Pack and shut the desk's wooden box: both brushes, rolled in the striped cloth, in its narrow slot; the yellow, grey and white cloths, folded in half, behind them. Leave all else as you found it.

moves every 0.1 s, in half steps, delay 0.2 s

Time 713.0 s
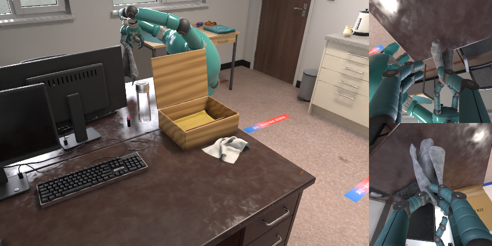C530 R408629721505582444600500509000t500494646i512505647m488504648e390597824 L427620692497592539400500491026t500522646i512479647m488479646e500586678

hold
hold
hold
hold
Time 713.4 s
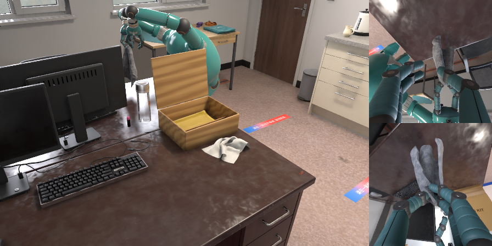C530 R408629721505582444600500509000t500494646i512505647m488504648e390597824 L427620692497592539400500491026t500522646i512479647m488479646e500586678

hold
hold
hold
hold
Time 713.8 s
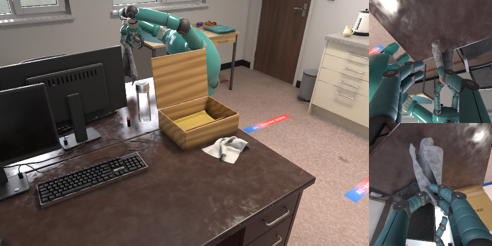C530 R408629721505582444600500509000t500494646i512505647m488504648e390597824 L427620692497592539400500491026t500522646i512479647m488479646e500586678

hold
hold
hold
hold
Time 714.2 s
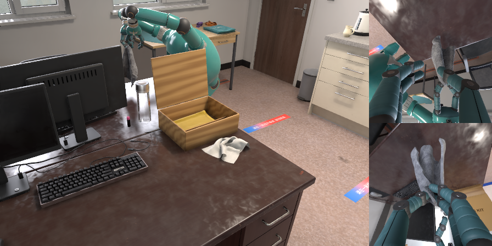C530 R408629721505582444600500509000t500494646i512505647m488504648e390597824 L427620692497592539400500491026t500522646i512479647m488479646e500586678

hold
hold
hold
hold
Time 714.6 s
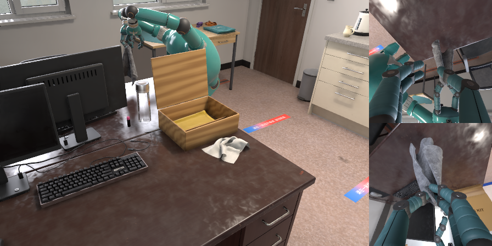C530 R408629721505582444600500509000t500494646i512505647m488504648e390597824 L427620692497592539400500491026t500522646i512479647m488479646e500586678

hold
hold
hold
hold
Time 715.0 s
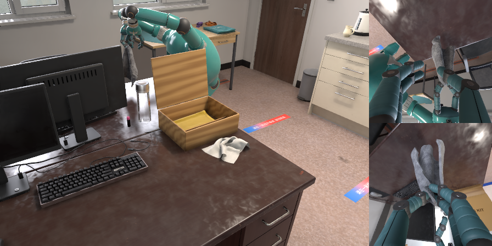C530 R408629721505582444600500509000t500494646i512505647m488504648e390597824 L427620692497592539400500491026t500522646i512479647m488479646e500586678

hold
hold
hold
hold
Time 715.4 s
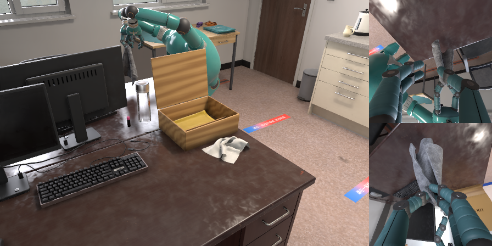C530 R408629721505582444600500509000t500494646i512505647m488504648e390597824 L427620692497592539400500491026t500522646i512479647m488479646e500586678

hold
hold
hold
hold
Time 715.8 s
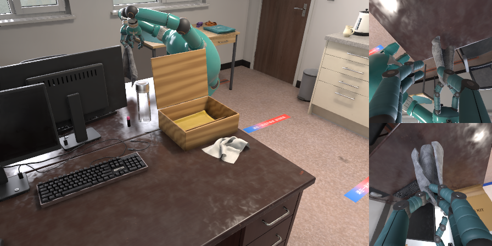C530 R408629721505582444600500509000t500494646i512505647m488504648e390597824 L427620692497592539400500491026t500522646i512479647m488479646e500586678

hold
hold
hold
hold
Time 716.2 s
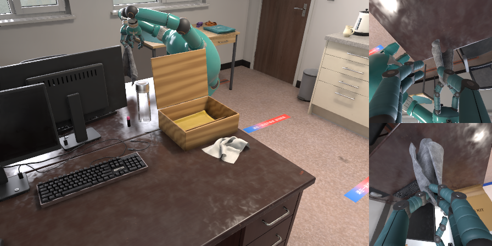C530 R408629721505582444600500509000t500494646i512505647m488504648e390597824 L427620692497592539400500491026t500522646i512479647m488479646e500586678

hold
hold
hold
hold
